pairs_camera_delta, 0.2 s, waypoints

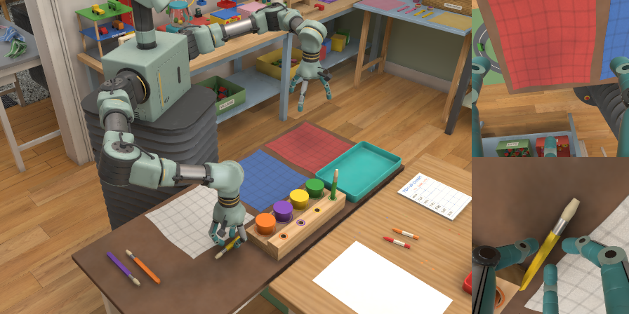R -17 242 1343, 1 81 59, -74 -39 55, 33, tips 0 -24 146, 21 12 146, -21 12 146. L 258 -216 1670, 1 81 59, -39 54 -74, 142, tips 0 82 147, 71 -41 147, -71 -41 147. Base. Camera 1009, -1 -81 -59

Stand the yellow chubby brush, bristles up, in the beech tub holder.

R: position x=+0 y=+7 z=+5 rotation rx=-0.2 ry=-0.3 rz=+0.0 grip=+1 thumb thumb_x=+0 thumb_y=+0 thumb_z=+0 index index_x=+0 index_y=+0 index_z=+0 middle middle_x=+0 middle_y=+0 middle_z=+0 | L: position x=+0 y=+0 z=+0 rotation rx=+0.1 ry=+0.0 rz=+0.0 | base forward=+0 left=+0 turn_left=+0.0
